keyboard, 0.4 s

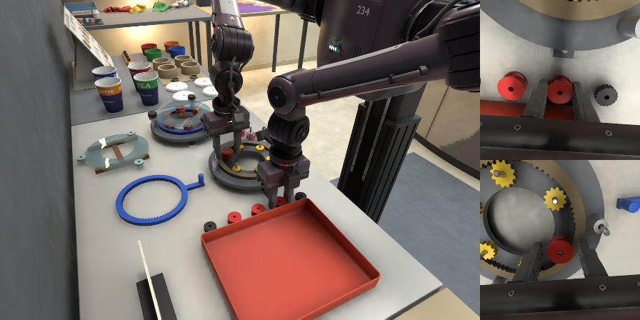R -30 464 674, 0 100 1, -90 0 -43, 46. L 101 504 521, 0 100 0, 90 0 44, 31. Base. Camera 519, 1 59 81, 100 -1 0

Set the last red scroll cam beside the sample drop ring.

R> x30 L> z15
